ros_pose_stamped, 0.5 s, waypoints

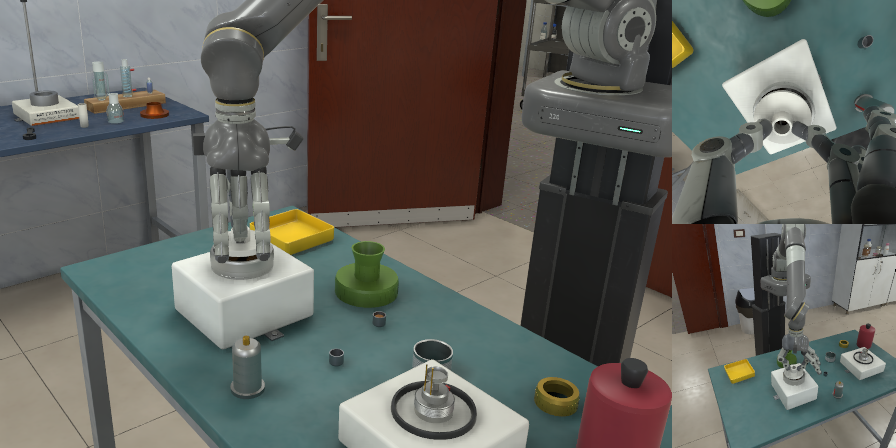R 583 -377 163, 0 0 -100, 70 72 0, 25, tips 0 -28 176, 30 108 169, 0 20 178, -30 108 169. Camera 1353 362 627, -75 -53 -40, -59 81 2
pose: {position: {x: 0.5828, y: -0.3769, z: 0.1628}, orientation: {x: 0.376, y: 0.926, z: 0.001, w: 0.002}}
gripper: {position: 0.0248}
thumb: {thumb_x: 0.0000, thumb_y: -0.0281, thumb_z: 0.1755}
index: {index_x: 0.0303, index_y: 0.1083, index_z: 0.1687}
middle: {middle_x: 0.0000, middle_y: 0.0200, middle_z: 0.1778}
ring: {ring_x: -0.0303, ring_y: 0.1083, ring_z: 0.1687}

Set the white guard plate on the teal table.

pose: {position: {x: 0.5648, y: -0.4100, z: 0.1944}, orientation: {x: 0.469, y: 0.883, z: 0.000, w: 0.003}}
gripper: {position: 0.0097}
thumb: {thumb_x: 0.0000, thumb_y: -0.0196, thumb_z: 0.1733}
index: {index_x: 0.0303, index_y: 0.0950, index_z: 0.1756}
middle: {middle_x: 0.0000, middle_y: 0.0060, middle_z: 0.1733}
ring: {ring_x: -0.0303, ring_y: 0.0950, ring_z: 0.1756}
